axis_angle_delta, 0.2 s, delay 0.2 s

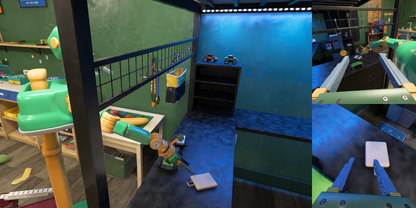R 506 -467 58, 69 -13 -71, -20 -98 0, 50. L 242 82 400, 30 -95 -10, -95 -30 3, 80. Camera 81 -1070 660, 36 85 -37, 92 -39 1

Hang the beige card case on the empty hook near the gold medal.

right position: -3.2 -4.1 -0.3; rotation: -0.24 -0.97 0.00 5.2
left position: -0.2 -0.2 0.1; rotation: 0.11 -0.99 0.13 0.1
